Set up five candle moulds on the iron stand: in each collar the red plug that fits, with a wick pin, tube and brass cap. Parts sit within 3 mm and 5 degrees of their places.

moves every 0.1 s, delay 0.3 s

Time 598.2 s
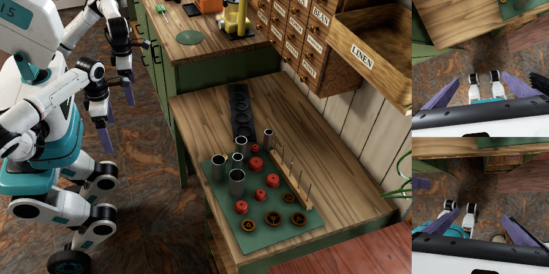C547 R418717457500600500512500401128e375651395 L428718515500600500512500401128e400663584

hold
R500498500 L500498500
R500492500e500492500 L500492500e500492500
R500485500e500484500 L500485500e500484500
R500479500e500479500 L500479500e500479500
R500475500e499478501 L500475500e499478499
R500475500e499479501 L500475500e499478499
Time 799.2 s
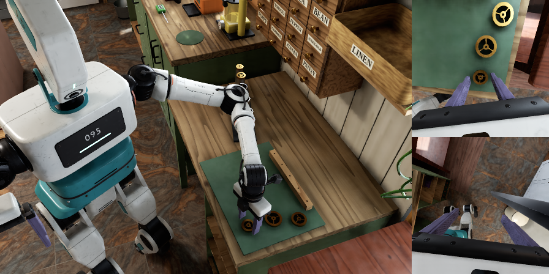C547 R392687338500600501415500448128e319634346 L530777407500600500555500416061e521701481

hold
hold
L500500500500501500479
hold
L500500500500500500500
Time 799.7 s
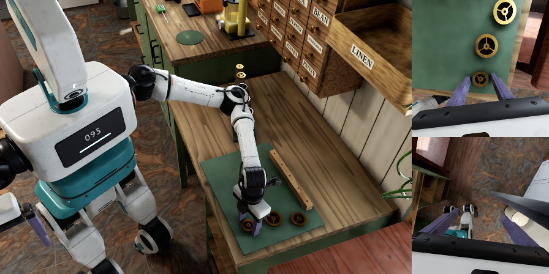C547 R392687338500600501415500448128e319634346 L530779407500600500555500416061e520702481

hold
hold
hold
L500498500
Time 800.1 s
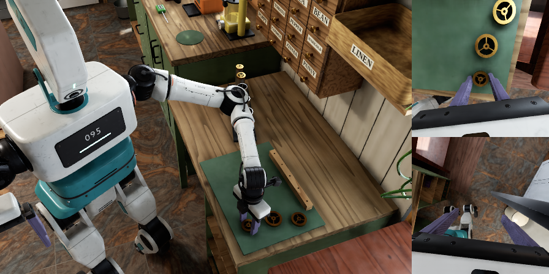C547 R392687338500600501415500448128e319634346 L530779407500600500554500416046e520702481

L500491500500500500493
L501482500500500500504
L500473500
L500468500
L500471500
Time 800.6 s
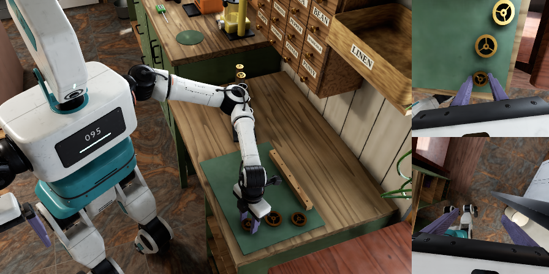C547 R392687338500600501415500448128e319634346 L530777407500600500554500416045e520701481

L500479500
L500489500
hold
hold
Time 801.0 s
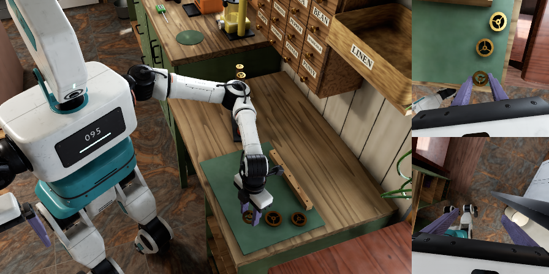C547 R392687338500600501415500448128e319634346 L530764407500600500554500416045e522697482

hold
L500491502
L500481505
L501473515
L501470527
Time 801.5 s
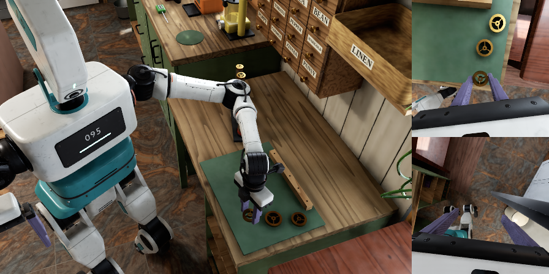C547 R392687338500600500415500448128e319634346 L530763407500600500554500416045e522696482

L502471538
L503476546
L503482550
L502486552
